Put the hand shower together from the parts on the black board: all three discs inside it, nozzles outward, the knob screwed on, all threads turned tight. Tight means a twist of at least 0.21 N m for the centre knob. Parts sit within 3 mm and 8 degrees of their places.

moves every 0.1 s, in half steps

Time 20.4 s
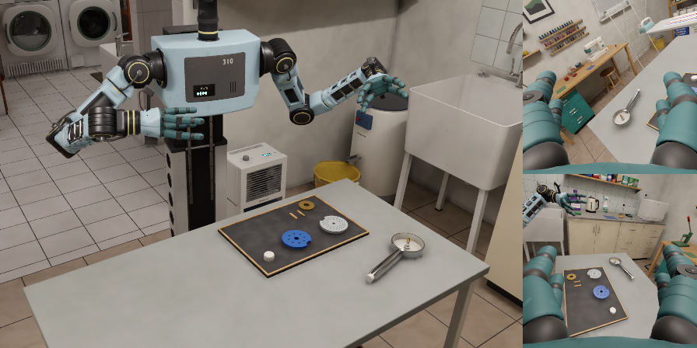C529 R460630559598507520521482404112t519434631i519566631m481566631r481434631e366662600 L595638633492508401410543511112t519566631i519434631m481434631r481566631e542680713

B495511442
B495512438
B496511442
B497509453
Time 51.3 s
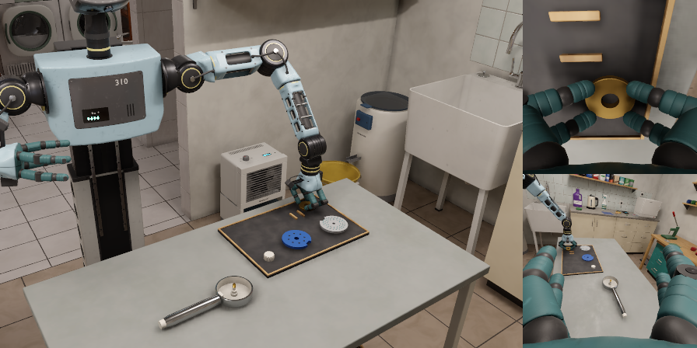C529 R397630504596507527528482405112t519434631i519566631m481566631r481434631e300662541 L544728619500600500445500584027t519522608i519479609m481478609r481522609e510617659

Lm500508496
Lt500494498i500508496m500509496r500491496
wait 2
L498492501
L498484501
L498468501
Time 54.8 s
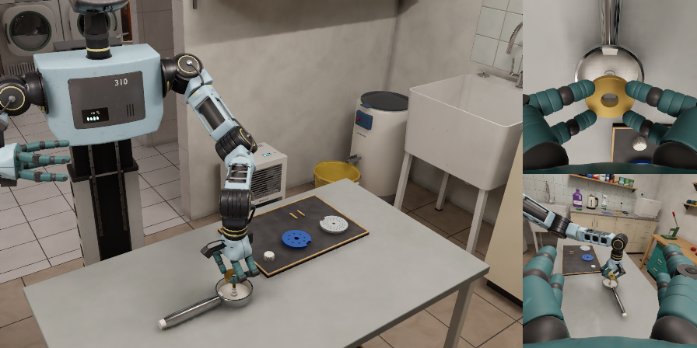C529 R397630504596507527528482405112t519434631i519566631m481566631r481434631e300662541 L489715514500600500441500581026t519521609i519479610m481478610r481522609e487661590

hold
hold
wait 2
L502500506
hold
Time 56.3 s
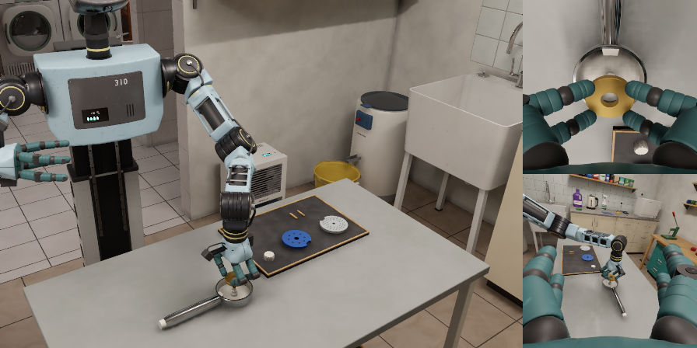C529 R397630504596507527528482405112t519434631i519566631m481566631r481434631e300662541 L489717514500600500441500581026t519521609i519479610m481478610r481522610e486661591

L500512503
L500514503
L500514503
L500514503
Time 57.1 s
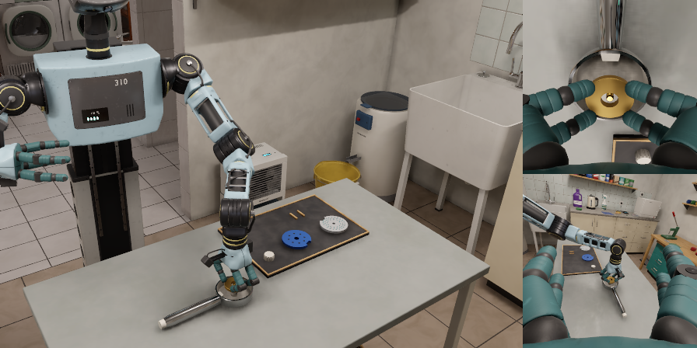C529 R397630504596507527528482405112t519434631i519566631m481566631r481434631e300662541 L489722514500600500441500581026t519521609i519479610m481478610r481522610e485662590

L500514503
L500512503
L500512503
L500512503
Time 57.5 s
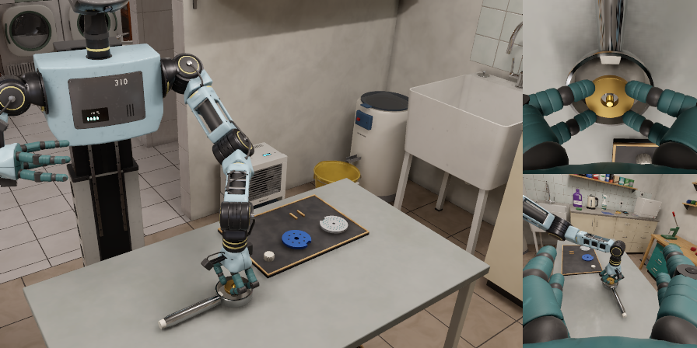C529 R397630504596507527528482405112t519434631i519566631m481566631r481434631e300662541 L489724514500600500441500581026t519521609i519479610m481478610r481522610e484663590

L500514503
L501514502
L501514502
L501514502
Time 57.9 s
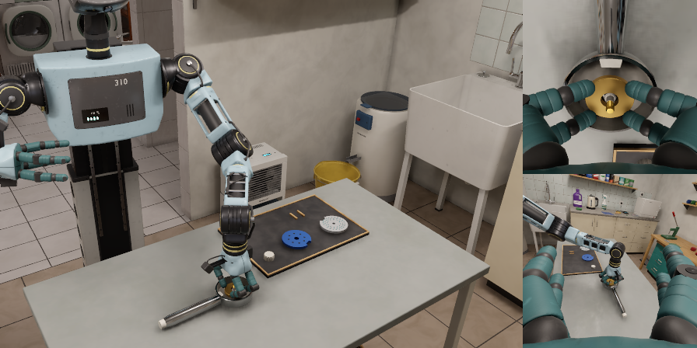C529 R397630504596507527528482405112t519434631i519566631m481566631r481434631e300662541 L489726514500600500441500581026t519521609i519479610m481478610r481522610e484663590

L500514503
L501514504
L501510504
L500498503
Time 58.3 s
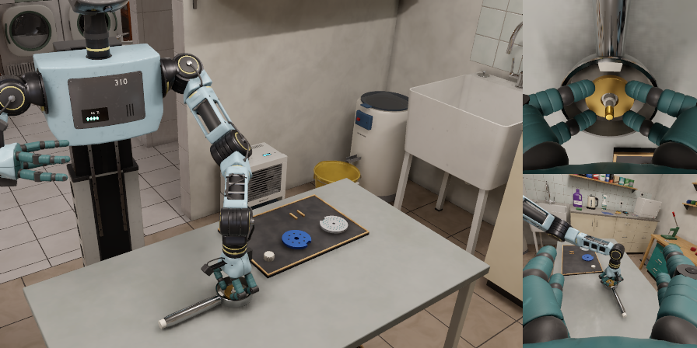C529 R397630504596507527528482406112t519434631i519566631m481566631r481434631e300662541 L489728514500600500441500581026t519521609i519479610m481478610r481522609e483663590

hold
hold
hold
hold
hold
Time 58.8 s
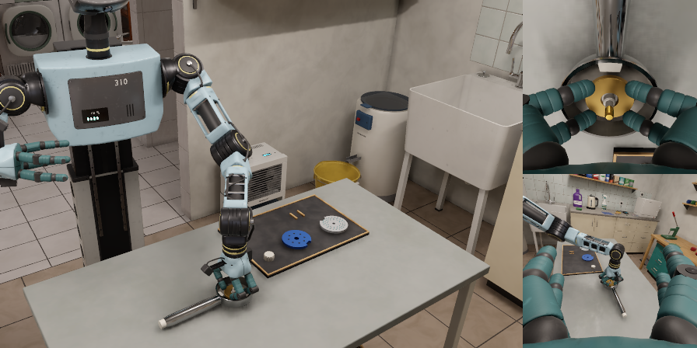C529 R397630504596507527528482405112t519434631i519566631m481566631r481434631e300662541 L489728514500600500441500581026t519521609i519479610m481478610r481522610e483663590

L502498503t500493497
Lt500497499i500506497m500506497r500494498
Lt500501500i500499500m500499500r500501500
Lt500502500i500497500m500497500r500503500
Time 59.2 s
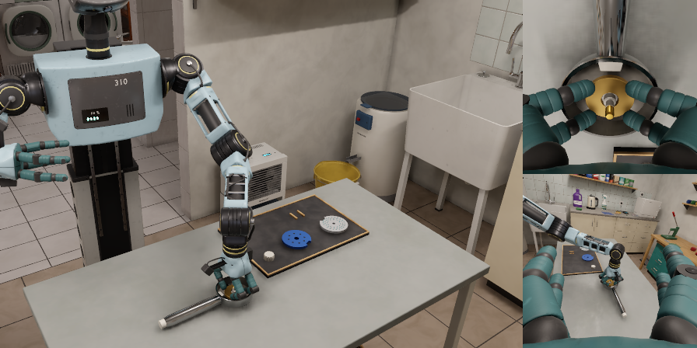C529 R397630504596507527528482405112t519434631i519566631m481566631r481434631e300662541 L489728514500600500441500581027t519522609i519479610m481478610r481522610e483663590

Lt500504500i500496500m500496500r500504500
Lt500503500
hold
Lm500498501
Lm500498501
L500490503i500499500m500497501r500502501
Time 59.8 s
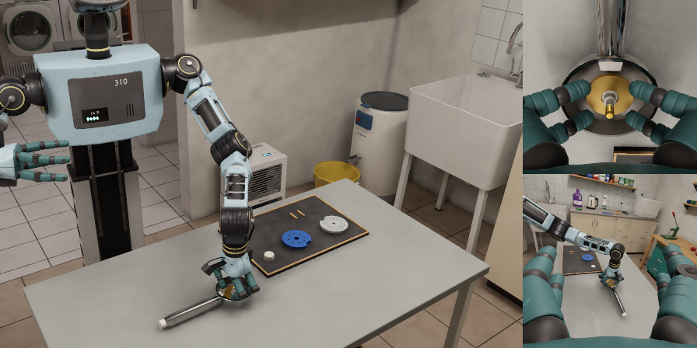C529 R397630504596507527528482405112t519434631i519566631m481566631r481434631e300662541 L489728514500600500441500581034t519525609i519475610m481475610r481525609e483663590

L501472504
L501446504r500502501
L501418504t500501501i500499501
L508406514500504500500t500512511i500486512m500487511r500513511
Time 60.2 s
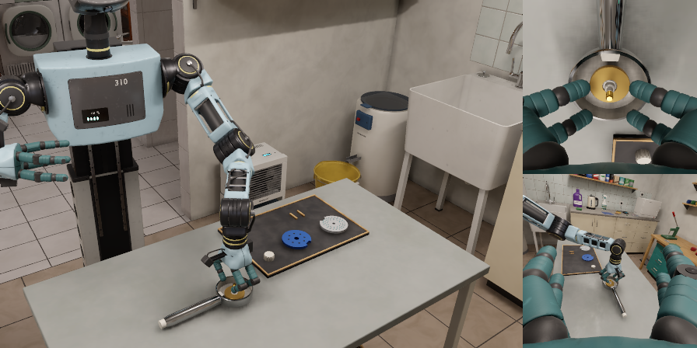C529 R397630504596507527528482406112t519434631i519566631m481566631r481434631e300662541 L489720514500600500441500581036t519526610i519474611m481473611r481526611e485663591

L522408531500512500500t500521520i500476521m500477521r500523521
L543428560501522502500t500528518i500473518m500473518r500527518
L569456593501536502500i500481510
L588478619503544500500t500510503r500510503
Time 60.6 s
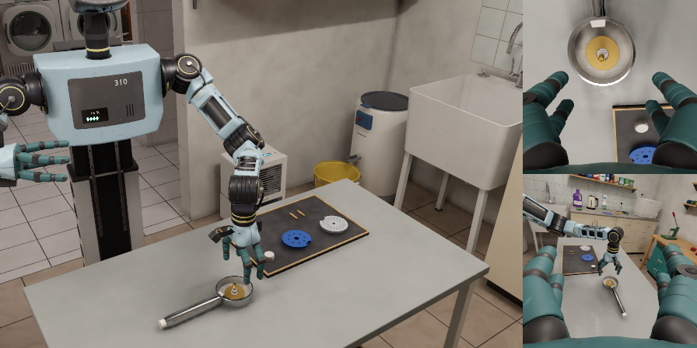C529 R397630504596507527528482405112t519434631i519566631m481566631r481434631e300662541 L496709522500600499451501587093t519555630i519446631m481446631r481554630e492662597

L600492635503550500500
L603496640502554499500
L604498642503554500500
L604500642501554502500
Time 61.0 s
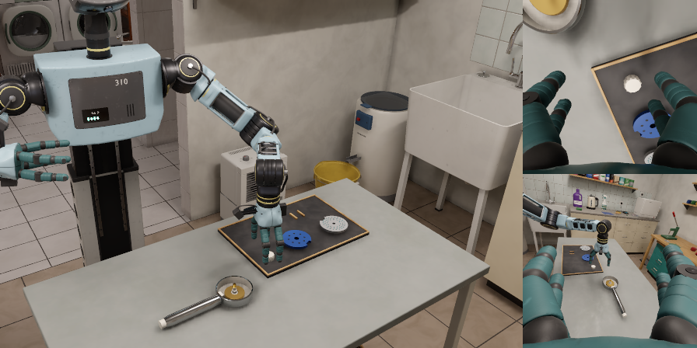C529 R397630504596507527528482406112t519434631i519566631m481566631r481434631e300662541 L509709540501600499473501596096t519556631i519444631m481444631r481556631e502660616

L603504643503552500500e546448629
L598508636501548502500
L593510625502542499500
L577510607502534499500
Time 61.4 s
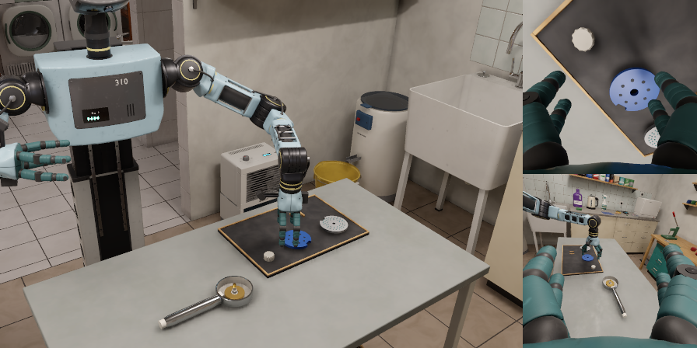C529 R397630504596507527528482406112t519434631i519566631m481566631r481434631e300662541 L524710560500600499498501600096t519556631i519444631m481444631r481556631e509653636

L560508583502526499500
L540506555
L522502531500510500500
hold
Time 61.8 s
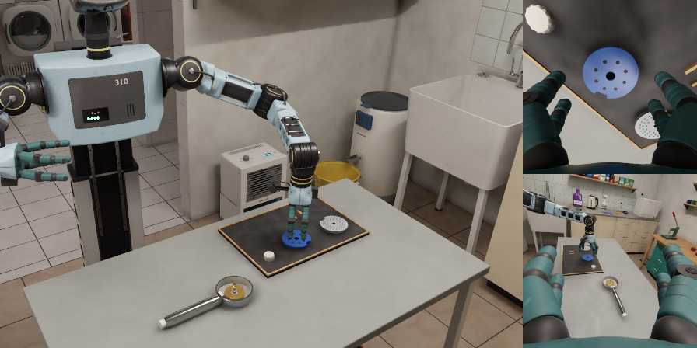C529 R397630504596507527528482406112t519434631i519566631m481566631r481434631e300662541 L532711570500600500510500600096t519556631i519444631m481444631r481556631e510647644

hold
hold
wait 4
L496498501
hold
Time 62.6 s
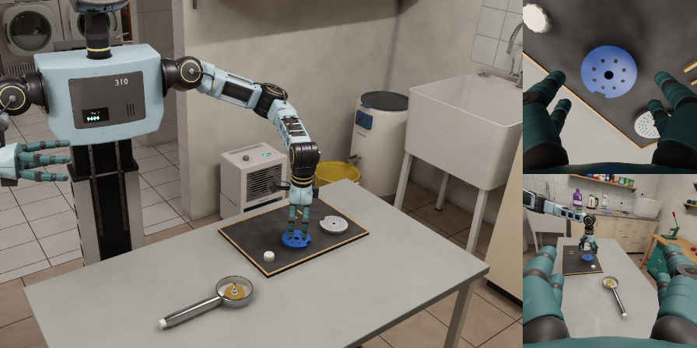C529 R397630504596507527528482406112t519434631i519566631m481566631r481434631e300662541 L533711571500600500511500599096t519556631i519444631m481444631r481556631e510647644

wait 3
Lt500501500i500499500m500499500r500501500
Lt500503500i500497500m500496500r500503500
Lt500507500i500493500m500493500r500507500
Lt500508500i500492500m500492500r500508500
Lt500506500i500493500m500493500r500507500
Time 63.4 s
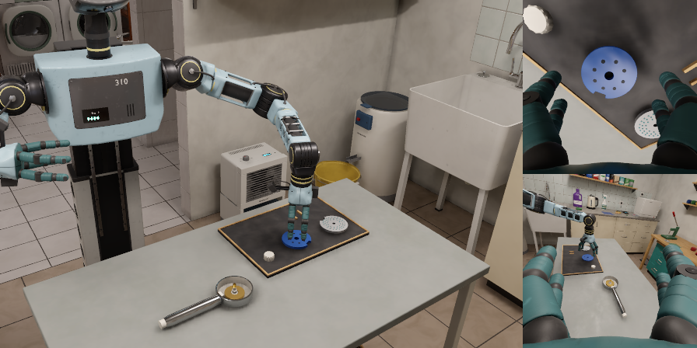C529 R397630504596507527528482405112t519434631i519566631m481566631r481434631e300662541 L532711571500600500511500599109t519563631i519438631m481438631r481562631e510647644

Lm500496500
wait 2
L498502501
L498518501
L498536501t500494500i500506500m500506500r500494500
